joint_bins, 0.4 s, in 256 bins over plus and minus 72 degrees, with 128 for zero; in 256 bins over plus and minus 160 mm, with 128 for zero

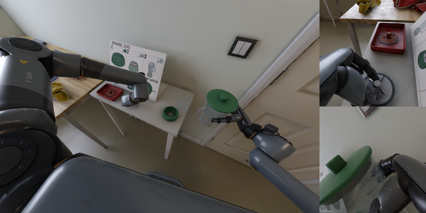R joints -18 69 -20 131 12 1 119, 470 -151 172, 16 95 -25, 99 -17 0, 89, tips 16 -13 121, 28 93 125, 6 91 125, -16 87 121. L joints 83 69 -105 106 -121 85 4, 510 316 39, 49 7 -87, 34 -93 11, 2, tips 16 -33 123, 25 -60 124, 6 -44 68, -13 -40 60. Torso joints 631. Base. Camera 123 20 577, 58 16 -80, 27 -96 0

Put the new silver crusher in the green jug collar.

128 128 128 128 128 128 128 196 128 128 128 128 128 128 128 128 128 128 128 128 135 128 130 144 121 126 116 0 128 127 128 128 129 128 128 128 126 128 127 127 128 128 128 128
